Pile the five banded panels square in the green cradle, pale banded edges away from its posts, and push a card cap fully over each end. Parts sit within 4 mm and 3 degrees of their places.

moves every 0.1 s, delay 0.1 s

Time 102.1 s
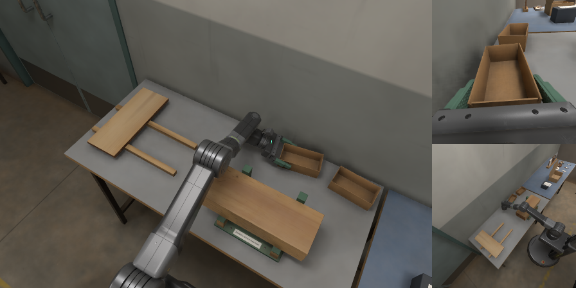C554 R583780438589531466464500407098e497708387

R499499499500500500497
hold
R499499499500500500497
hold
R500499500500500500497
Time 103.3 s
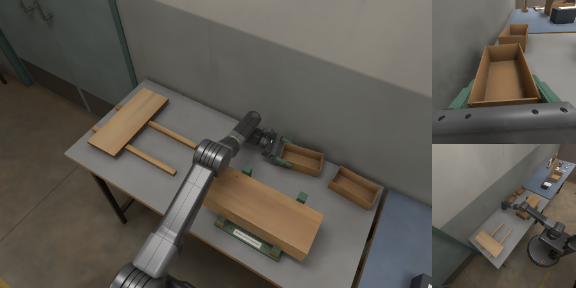C554 R583777438589531466464500407092e497705387

R498457491
R497448484500501499500
R495446477
R495446470499502500500
R496447464499502500500
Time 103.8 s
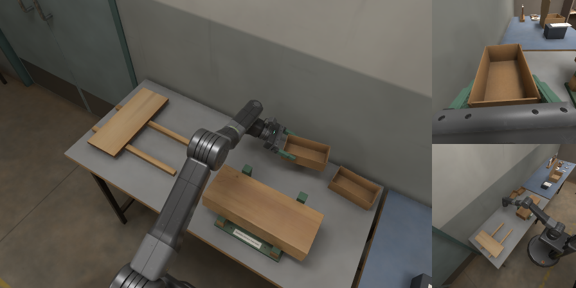C554 R581750428588531464463499407092e494680378

R497451458497502499500
R498454453494502497500
R499459450489500494500
R500462447484497492500
R502465445477494489500
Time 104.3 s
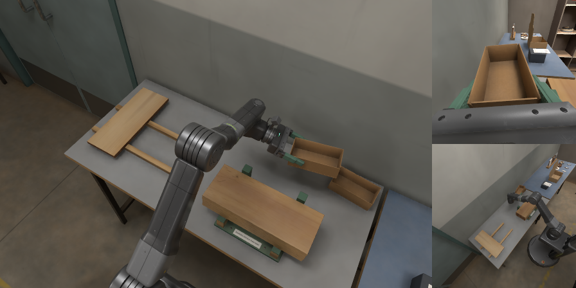C554 R581727402590518461463487408092e489657361

R503468443471492487500
R504473443468490487500
R504477443467489488500
R504482443467489490500
R504486442468490492500
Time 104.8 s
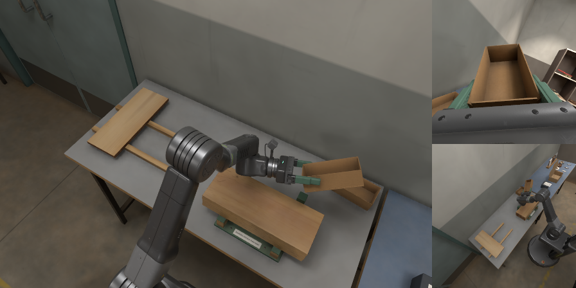C554 R583713371596480481473443422092e488646347

R505491442469490494500
R506496443469489495500
R506505445470488497500
R507516448471487500500
R508528454473485502500
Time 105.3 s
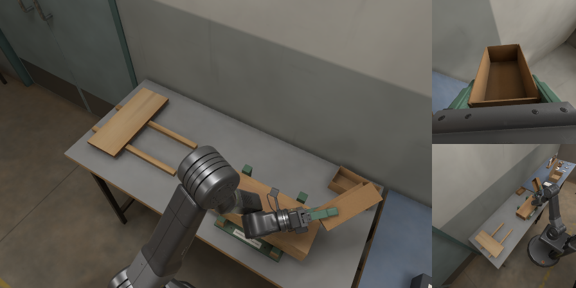C554 R587714341595473518482410461092e499642328

R508539462475483504500
R507549474478481505500
R505556485481479505500
R501559496486481504500
R497557503490485503500
